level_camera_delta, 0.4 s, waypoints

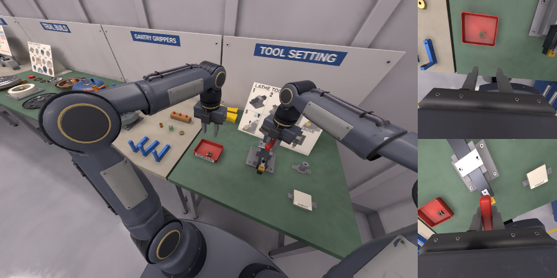R 244 418 358, -1 100 0, 67 0 -74, 17. L 5 388 410, 0 100 0, 91 0 -41, 38. Base. Camera 627, 0 72 69, 100 0 0

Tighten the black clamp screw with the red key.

R500503500500431500483 L500500500500500500500 B500500500
